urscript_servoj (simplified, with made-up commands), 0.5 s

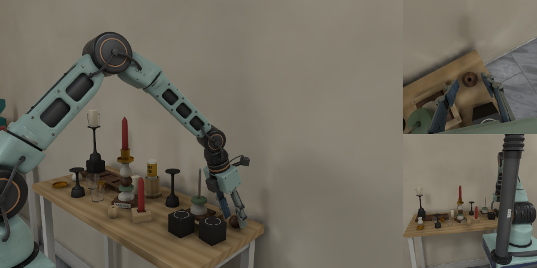R joints 2 40 -14 95 19 26 -15, 642 -135 38, 35 -8 -93, -21 -98 1, 65. Torso joints 245. Base. Camera -158 -708 517, 73 65 -22, 67 -74 3
servoj([0.0392, 0.6922, -0.2421, 1.6623, 0.3292, 0.4559, -0.2633])
rq_move(135)
set_torso([0.245])
set_base([0.000, 0.000, 0.0000])

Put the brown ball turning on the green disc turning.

servoj([0.0449, 0.7196, -0.2347, 1.6482, 0.3350, 0.4392, -0.2631])
set_base([0.000, 0.000, -0.0001])
